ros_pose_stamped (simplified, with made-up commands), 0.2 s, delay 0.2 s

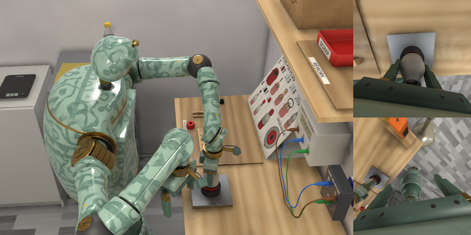R 334 -334 312, 0 0 -100, -50 -87 0, 110. L 434 -42 91, -1 0 -100, -18 -98 0, 57. Base. Camera 386 -1090 1216, -6 78 -63, 100 6 -2
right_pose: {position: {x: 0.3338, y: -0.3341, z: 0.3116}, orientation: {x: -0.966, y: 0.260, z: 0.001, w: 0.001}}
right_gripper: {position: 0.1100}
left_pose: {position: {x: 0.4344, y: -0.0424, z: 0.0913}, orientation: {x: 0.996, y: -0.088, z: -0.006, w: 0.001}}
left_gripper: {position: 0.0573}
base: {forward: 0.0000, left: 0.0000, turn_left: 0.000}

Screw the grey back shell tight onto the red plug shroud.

right_pose: {position: {x: 0.3337, y: -0.3341, z: 0.3117}, orientation: {x: -0.966, y: 0.260, z: 0.000, w: 0.001}}
left_pose: {position: {x: 0.4346, y: -0.0426, z: 0.0914}, orientation: {x: 0.980, y: -0.200, z: -0.006, w: 0.000}}
left_gripper: {position: 0.0514}
base: {forward: -0.0001, left: 0.0000, turn_left: 0.000}
